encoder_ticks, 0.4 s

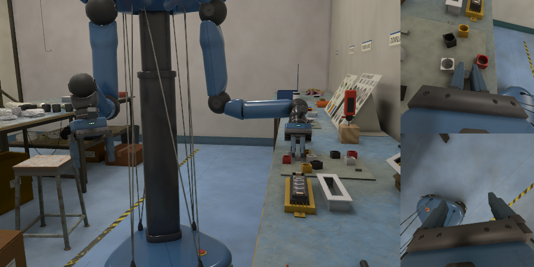R joints 10 0 115 8 -103 147, 463 -254 68, 21 9 -97, 42 -91 1, 94. L joints 58 -2 95 52 -88 95, 417 425 28, 70 -36 -62, -46 -89 0, 19. Torso joints 651. Base. Camera 1495 -169 330, -96 22 -19, 23 97 -2
2162,2047,3354,2134,873,3726,94,2708,2023,3133,2636,1042,3132,19,651,0,0,2048

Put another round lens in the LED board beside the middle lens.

2162,2047,3353,2134,873,3726,94,2684,2024,3191,2633,1024,3192,16,651,0,0,2048
